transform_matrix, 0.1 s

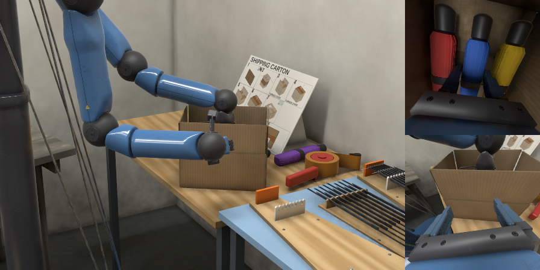R 419 -249 156, 32 87 -39, 95 -28 15, 94. L 512 -127 33, 0 -1 -100, 46 89 -1, 51. Base. Camera -194 -1857 821, 32 88 -34, 94 -34 0
right matrix: -0.018 0.948 0.317 0.419 0.413 -0.282 0.866 -0.249 0.910 0.147 -0.387 0.156; gripper: 0.094
left matrix: -0.890 0.455 0.000 0.512 0.455 0.890 -0.006 -0.127 -0.003 -0.005 -1.000 0.033; gripper: 0.051
base: 0.000 0.000 0.000

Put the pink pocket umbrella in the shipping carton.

right matrix: -0.018 0.948 0.317 0.418 0.414 -0.282 0.866 -0.249 0.910 0.147 -0.387 0.157
left matrix: -0.890 0.455 0.000 0.512 0.455 0.890 -0.006 -0.127 -0.002 -0.005 -1.000 0.054
